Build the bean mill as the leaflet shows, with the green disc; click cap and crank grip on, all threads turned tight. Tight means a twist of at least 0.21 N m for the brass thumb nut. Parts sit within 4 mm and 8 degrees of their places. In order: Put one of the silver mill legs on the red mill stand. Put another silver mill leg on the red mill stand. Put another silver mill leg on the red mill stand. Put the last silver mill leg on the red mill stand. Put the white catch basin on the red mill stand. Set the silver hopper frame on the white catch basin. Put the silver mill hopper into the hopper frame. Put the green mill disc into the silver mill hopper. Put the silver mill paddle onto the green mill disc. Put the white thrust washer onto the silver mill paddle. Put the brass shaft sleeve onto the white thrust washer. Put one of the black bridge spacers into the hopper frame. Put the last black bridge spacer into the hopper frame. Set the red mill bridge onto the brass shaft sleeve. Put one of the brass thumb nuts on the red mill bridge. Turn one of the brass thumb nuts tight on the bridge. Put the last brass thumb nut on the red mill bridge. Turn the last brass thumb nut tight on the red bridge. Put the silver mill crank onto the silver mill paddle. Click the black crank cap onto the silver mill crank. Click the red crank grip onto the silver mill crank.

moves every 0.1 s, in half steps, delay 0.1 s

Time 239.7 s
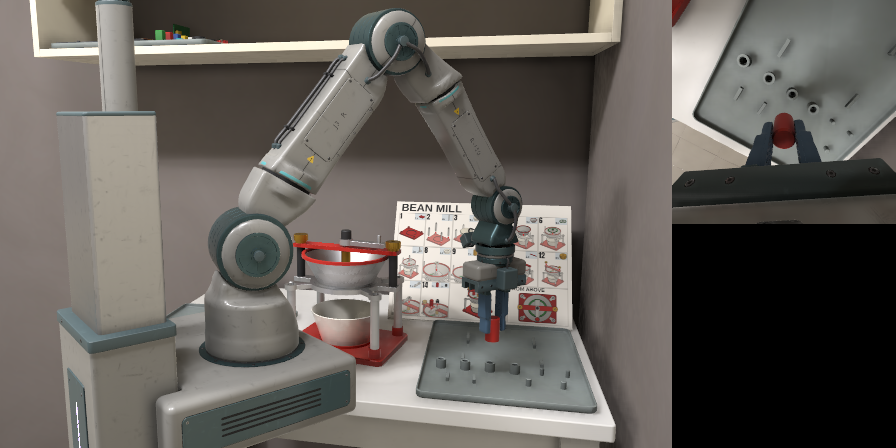C510 R570594537501600500589499545024e519470512

R437412546
R438412544
R438412544500502500500
R438412544
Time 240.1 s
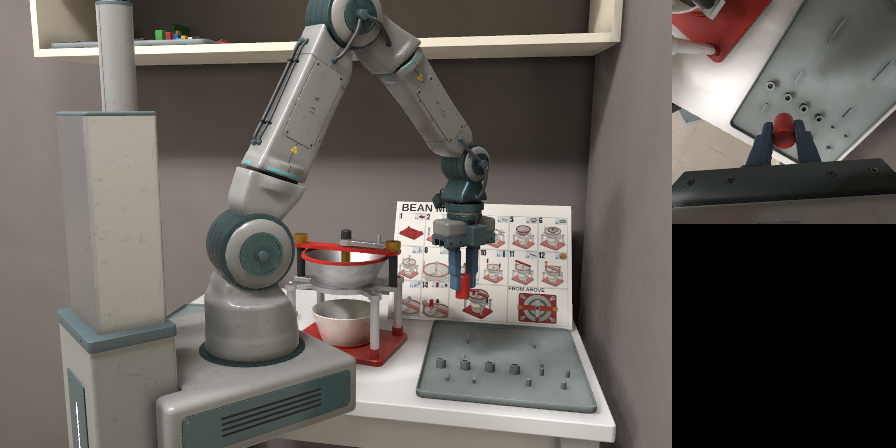C510 R558576546501600500589499545024e502460511

R438412544
R440410545501500503500
R437414546
R430424551499502502500
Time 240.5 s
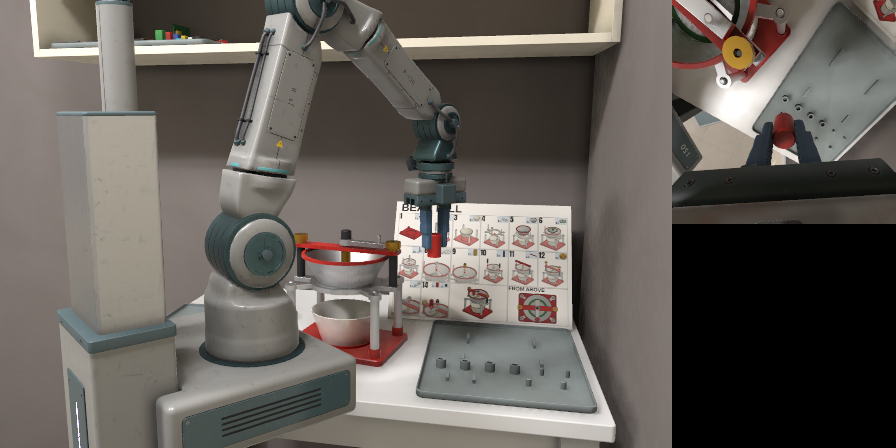C510 R547561554501600500590499544024e488455507

R420440557
R414464563
R413486565
R430512551
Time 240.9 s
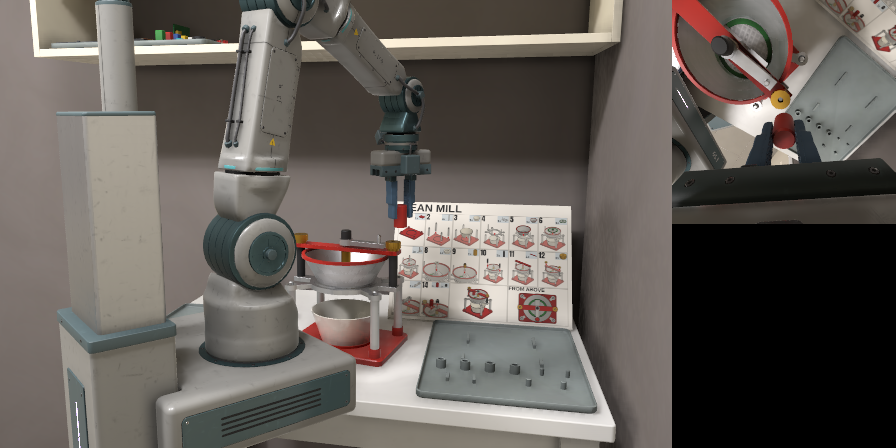C510 R529548566501600499590500543024e478453505

R453526534
R478522516
R493510505
hold
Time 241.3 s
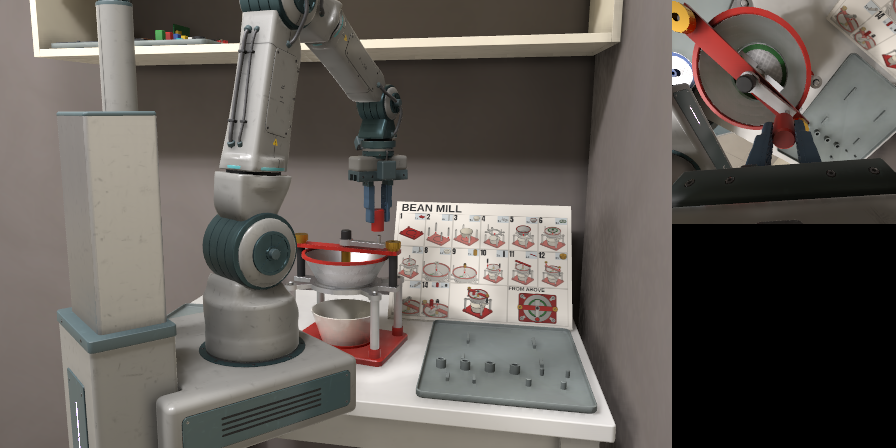C510 R521551573500600499590500543024e478453507

hold
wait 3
R500502500
R502506501
R502510501
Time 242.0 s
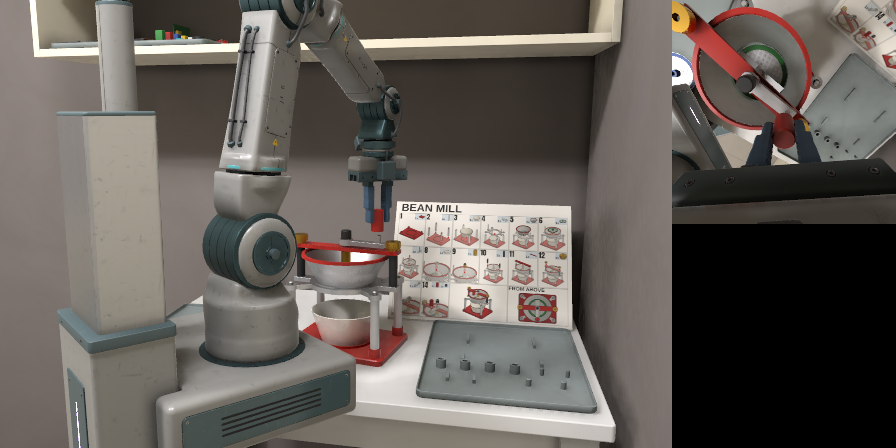C510 R521552573500600500590500543024e478453507

R502512501
R502512501
R504512502
R504512502
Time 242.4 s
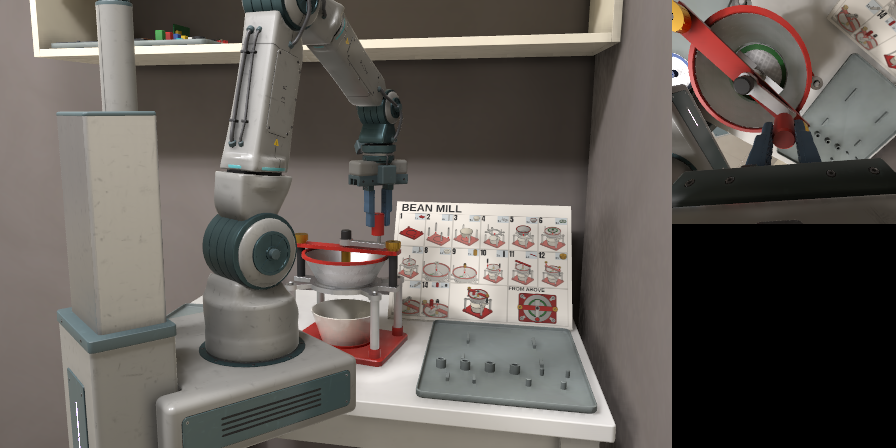C510 R521554573500600500590500543024e479453508

R500500500
hold
hold
hold
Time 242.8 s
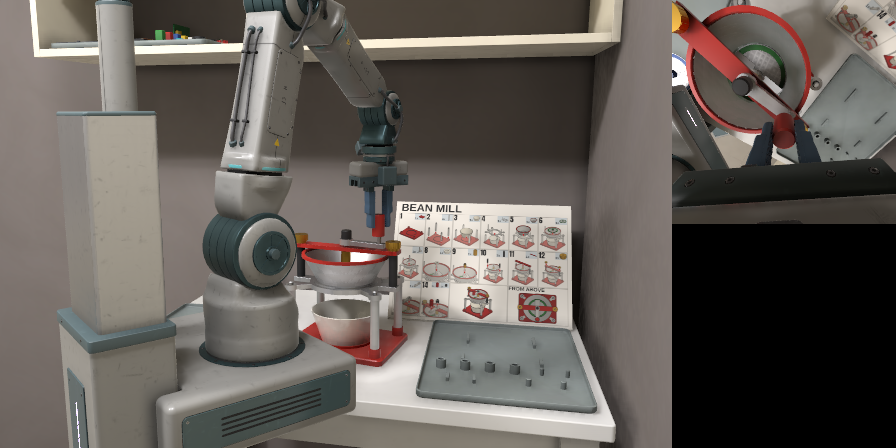C510 R521554573500600500590500543024e479453508

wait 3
R502504501
R502508501
R502512501
R500500500
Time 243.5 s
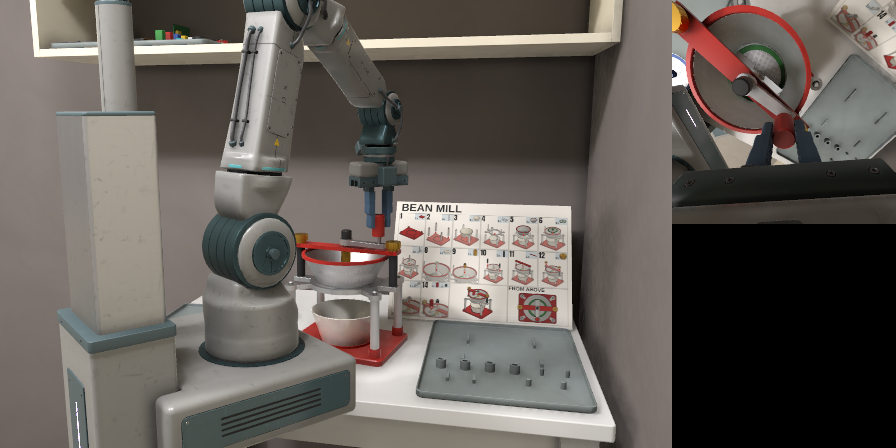C510 R521554573500600500590500543024e479453508

hold
hold
hold
hold
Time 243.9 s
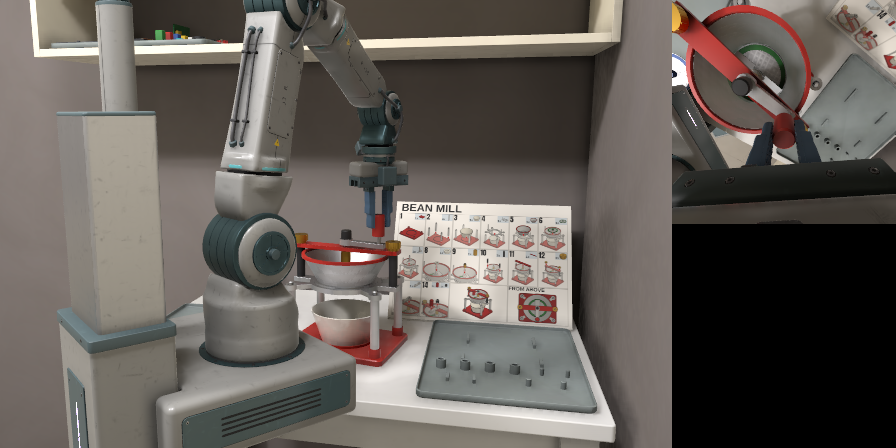C510 R521554573500600500590500543024e479453508

hold
R500498500
R500496500
R499496502
hold
R501500503
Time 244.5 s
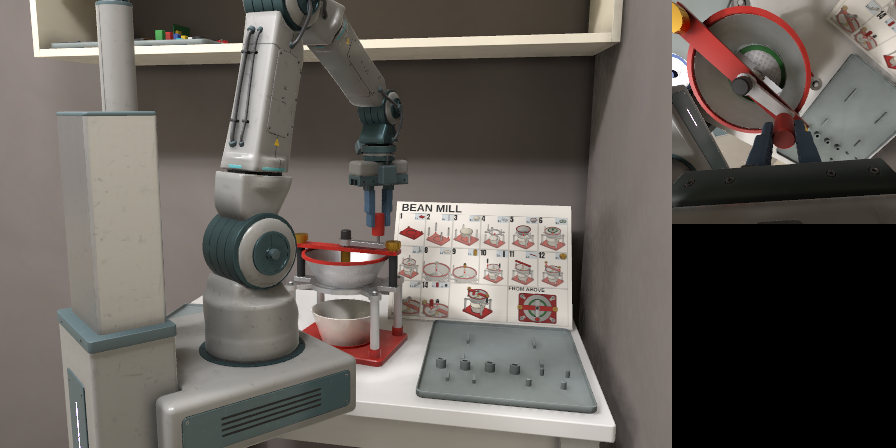C510 R521554573500600500590500543024e479453508

R501502503
R500506500
R500510500
R500512500
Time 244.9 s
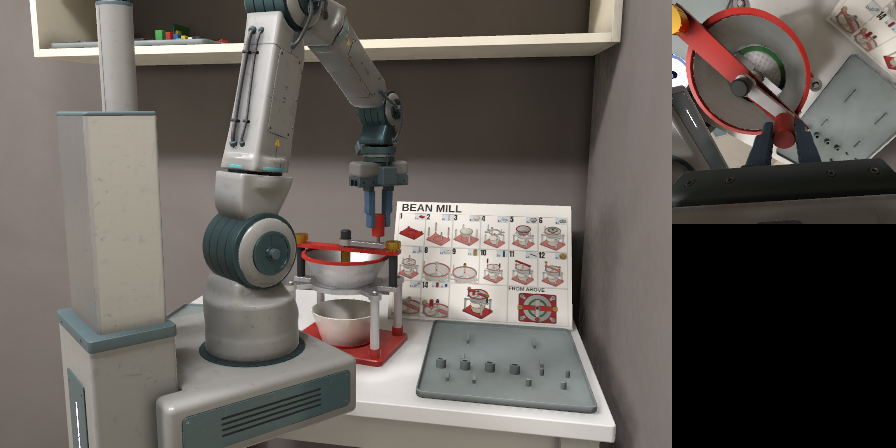C510 R521554574500600500590500543024e479453508

R500514500
R498514499
R500512500
R500512500
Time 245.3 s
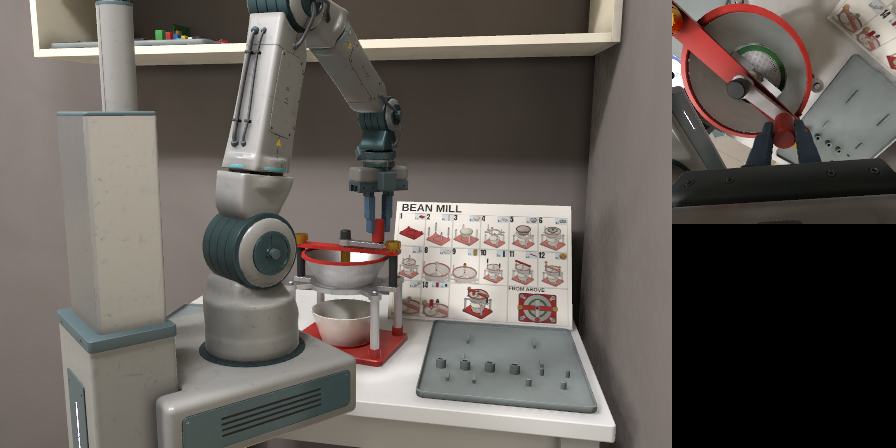C510 R521557574500600500590500543024e480454509

R500512500
hold
R500500500
hold
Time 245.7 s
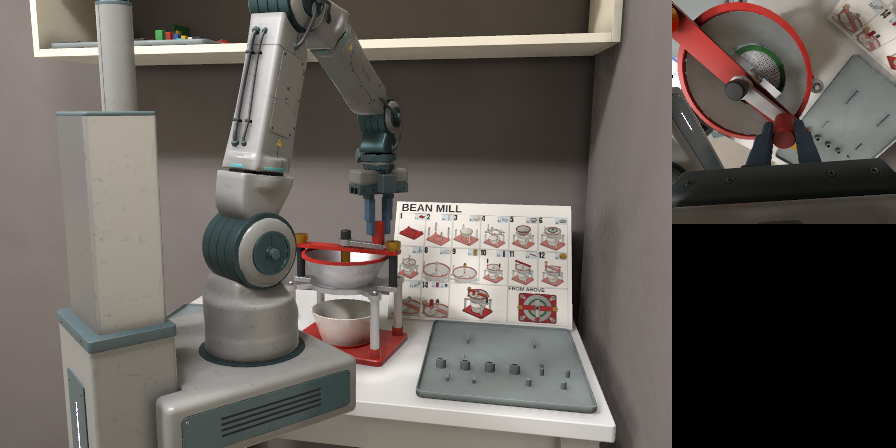C510 R521558574500600500590500543024e481454510

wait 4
R498502499
R498506499
R498512499
R498516499
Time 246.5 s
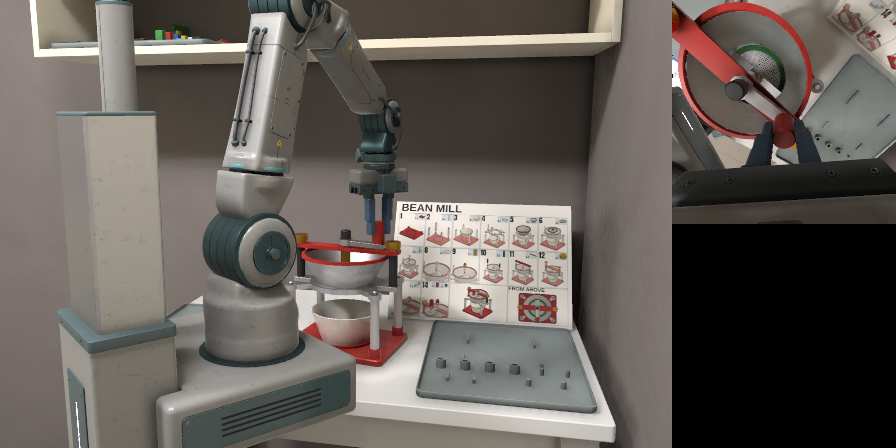C510 R521558574500600500590500543024e481454510

R498520499
R500500500
hold
hold
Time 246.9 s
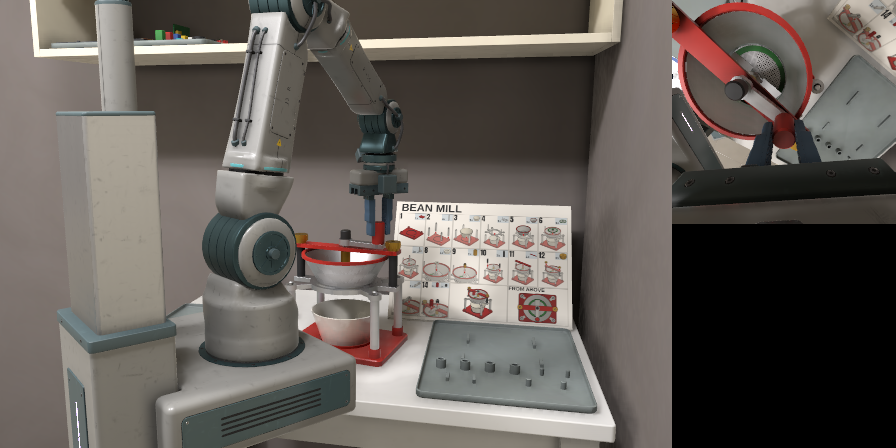C510 R521558574500600500590500543024e481454510

hold
hold
hold
R501498498
R499494497
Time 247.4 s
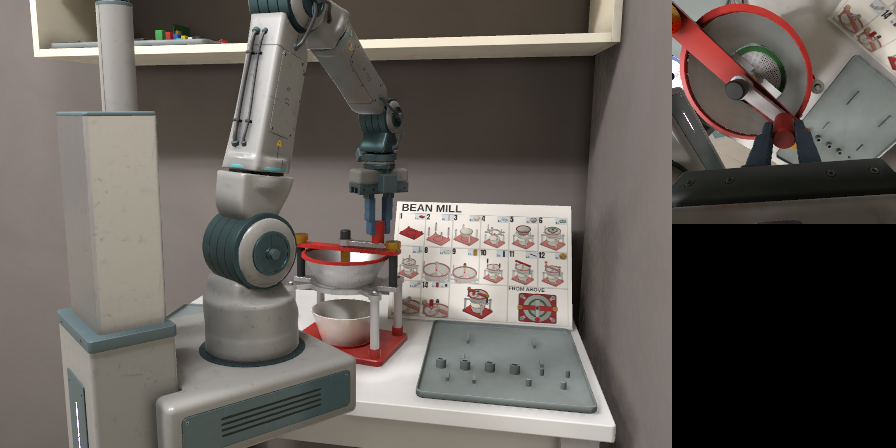C510 R521558574499600500590501543024e481454510

R497494494499510497500
R491496486499524497500
R482498474496552498500
R470498463496580498500
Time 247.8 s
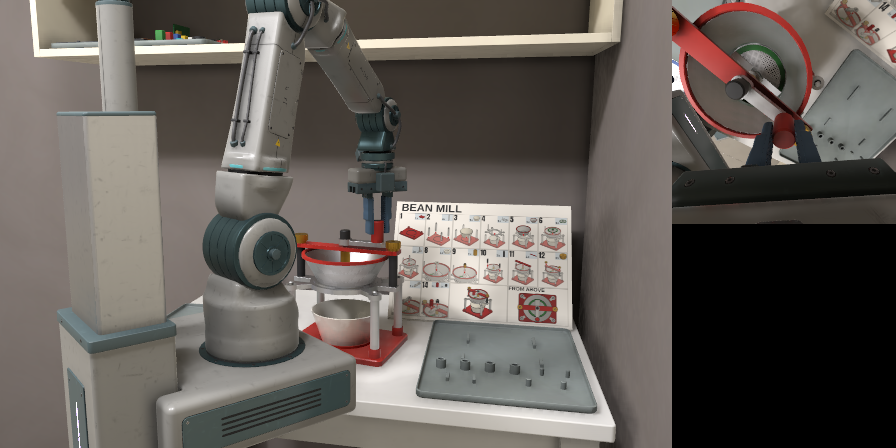C510 R521557572501600499593499536024e479453508

R454500459496604498500
R441500462498614499500
R434500474497618501500
R432502487497618501500
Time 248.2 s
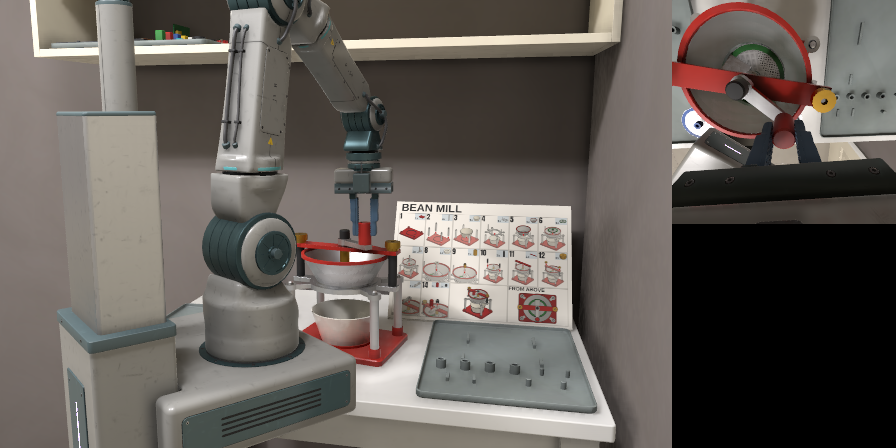C510 R513557565502600497596498473024e472452503

R433502503497612501500
R437502512499604502500
R450502517498584504500
R466502518500562504500
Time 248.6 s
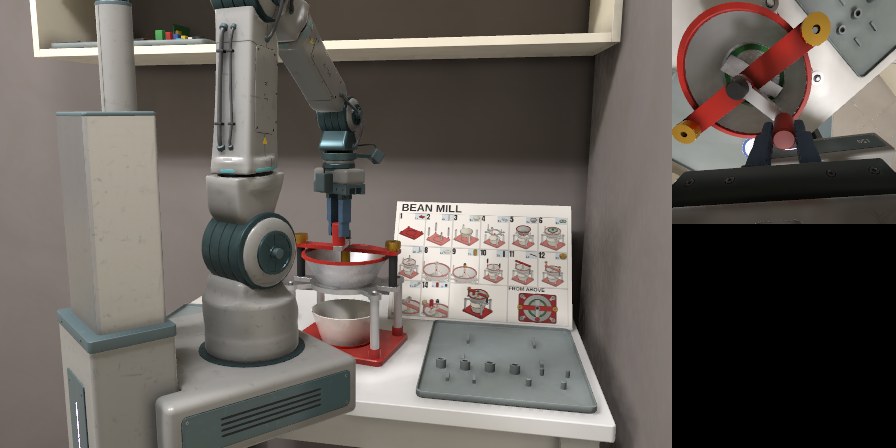C510 R500557564499600496549497413024e467451499

hold
R498504504501504503500
R509502496499480502500
R514502494496470503500
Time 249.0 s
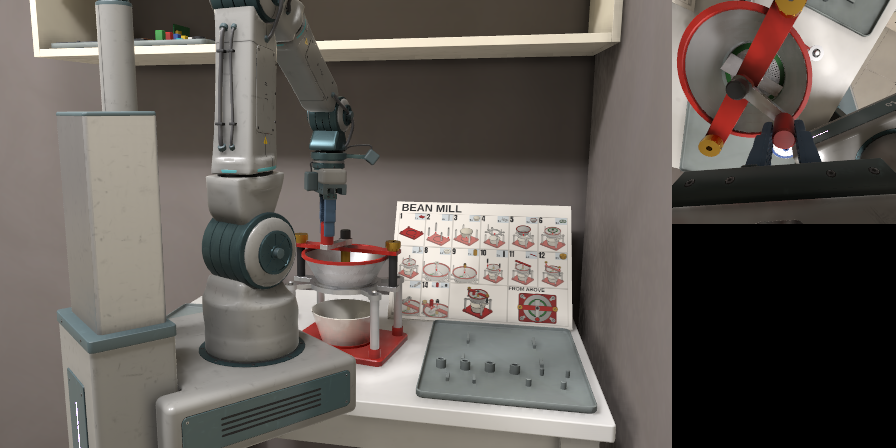C510 R495557566497600497524497403024e467451499

R514498499490476506500
R510494503487490507500
R504496505488496505500
hold
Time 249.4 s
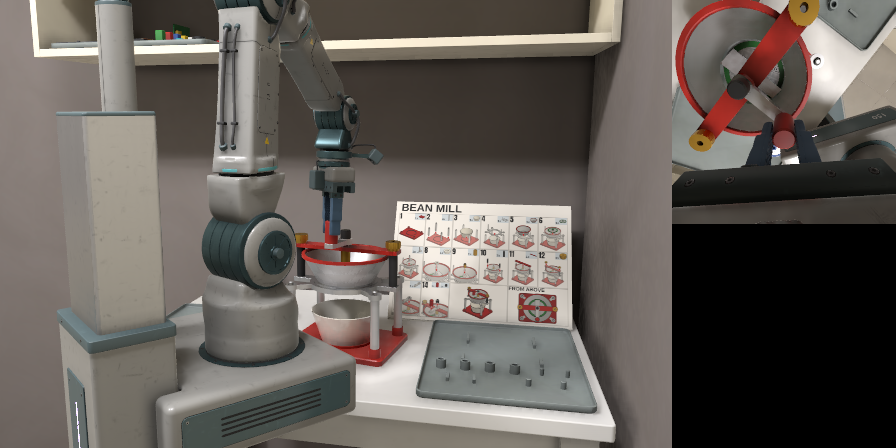C510 R498556565496600492538494408024e469452501

R500504500500500500500
R500506500504500500500
R500506500
hold
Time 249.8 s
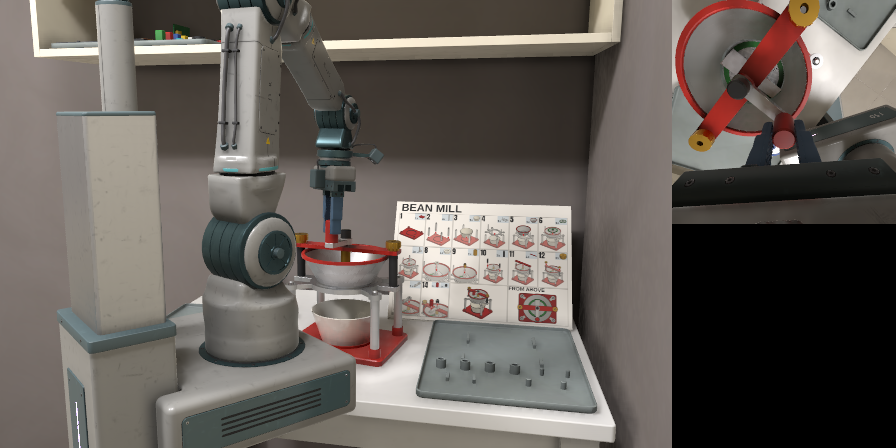C510 R498556565496600492538494408024e469452501

hold
hold
R502504501
R503504499
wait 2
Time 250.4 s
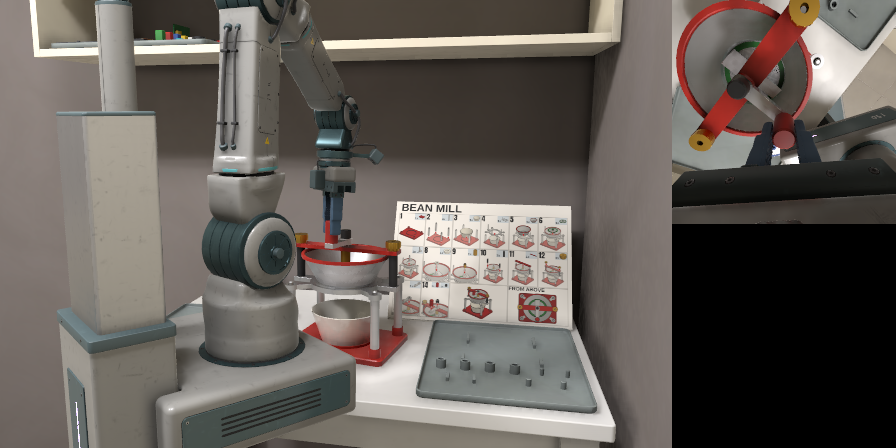C510 R498556565496600493538495408024e469452501

hold
hold
R504504500
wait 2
R502504501498500499500
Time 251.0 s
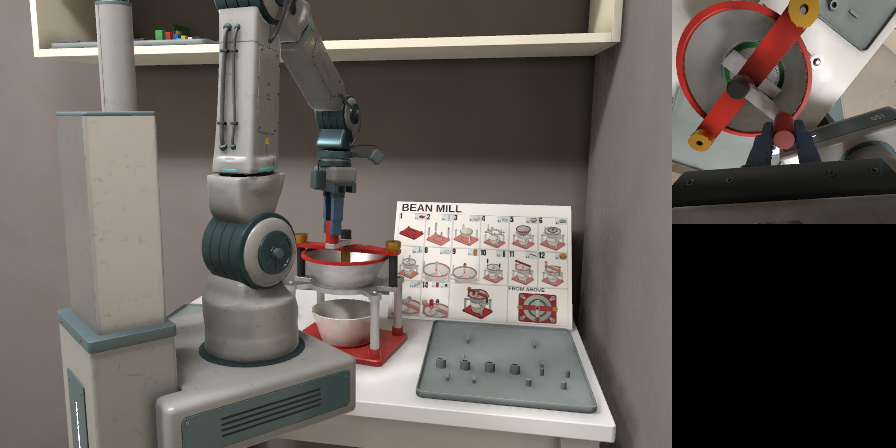C510 R498556565496600493538495408024e469452501

hold
hold
hold
R500500500500500500500
hold
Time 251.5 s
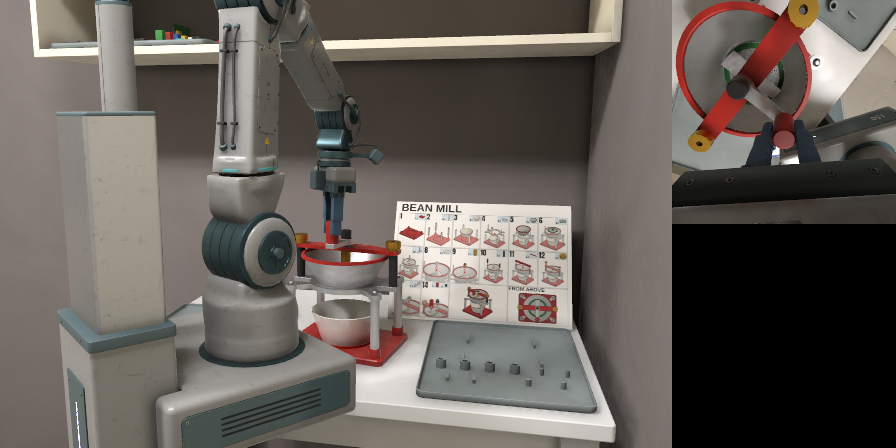C510 R498556565496600493538495408024e469452501

hold
R502500501
R502500501500500500511
hold
hold
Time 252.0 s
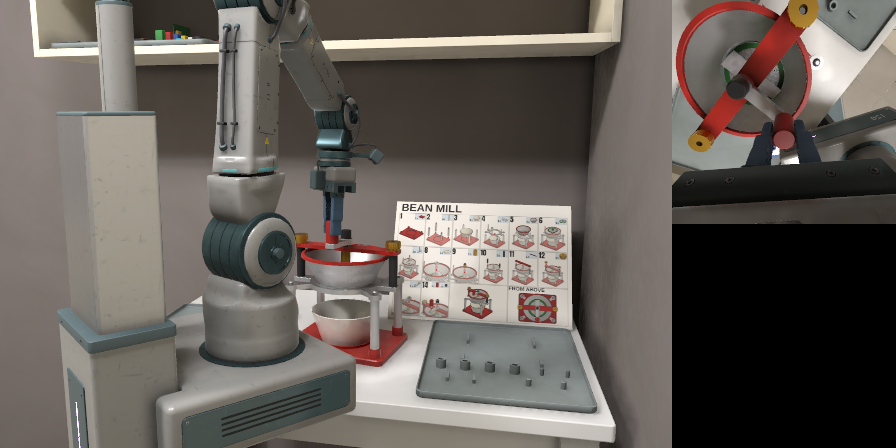C510 R498556565496600493538495408035e469452500

hold
R500492500
R502470501499498502500
R512446502499498502507
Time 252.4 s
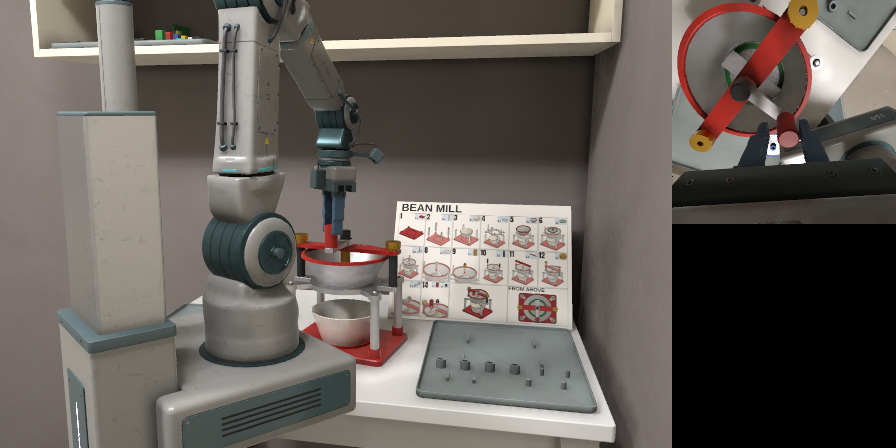C510 R498555565496600493538495408035e468452500

R533428502
R558426497500500500512
R587436494
R595458492500500500506
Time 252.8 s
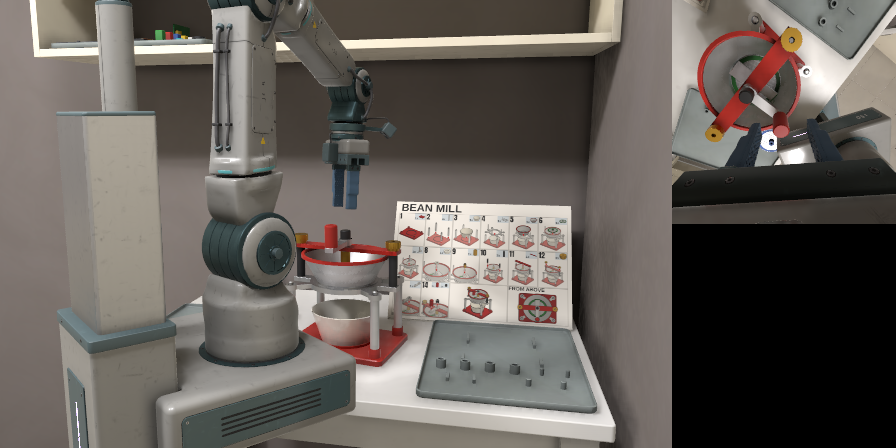C510 R506541565496600493539495408054e467451498

R582488494
R555506495
R524508497
hold
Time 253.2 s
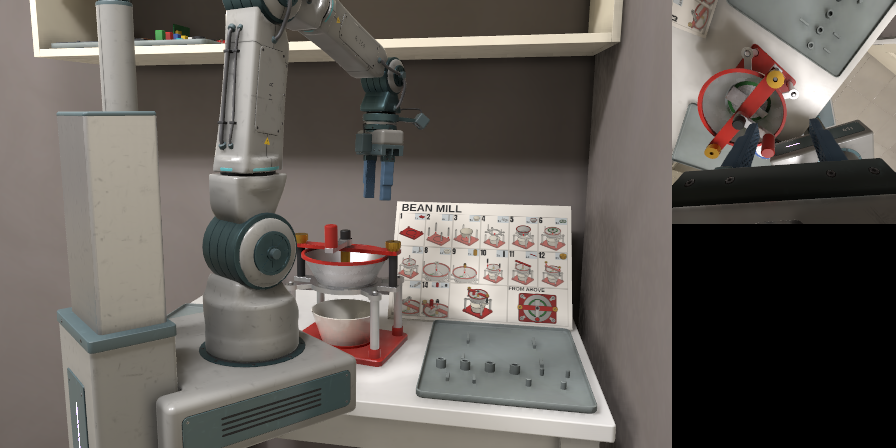C510 R521539564495600493539495408060e472452501

R498500499
hold
hold
R500500500
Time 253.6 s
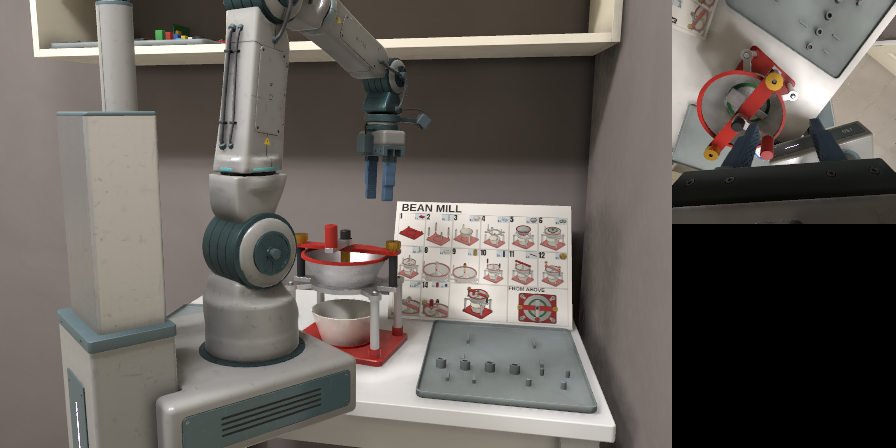C510 R521539564496600493539495408060e472452501

hold
hold
hold
hold
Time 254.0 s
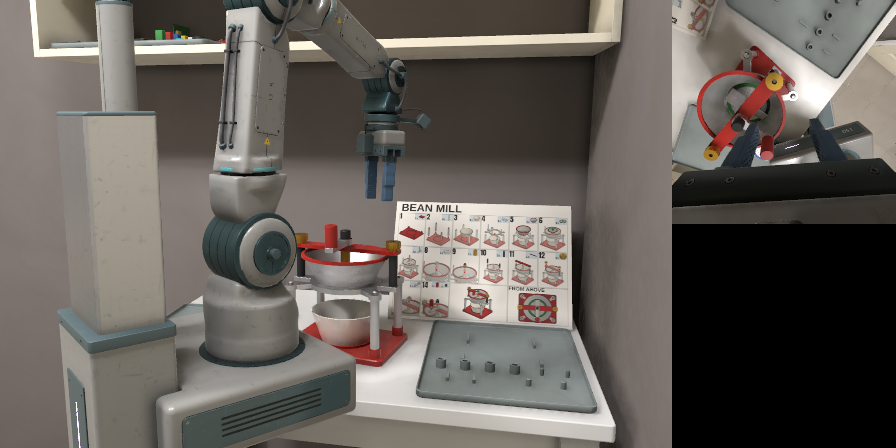C510 R521539564496600493539495408060e472452501

hold
hold
hold
hold
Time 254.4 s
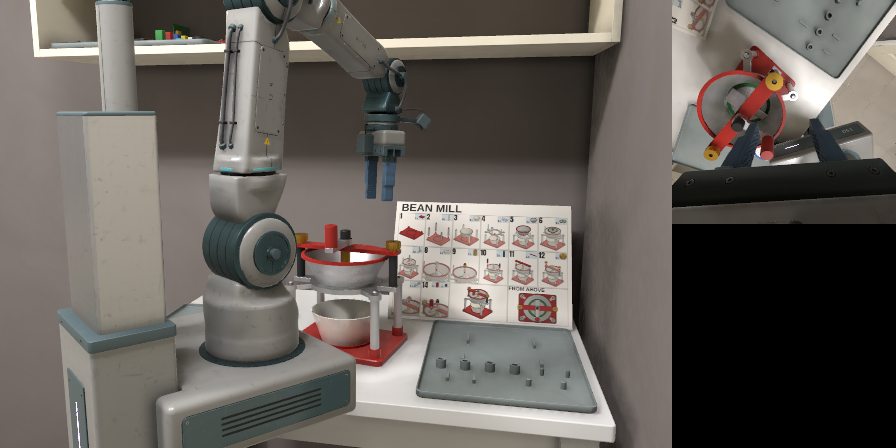C510 R521539564496600493539495408060e472452501

done
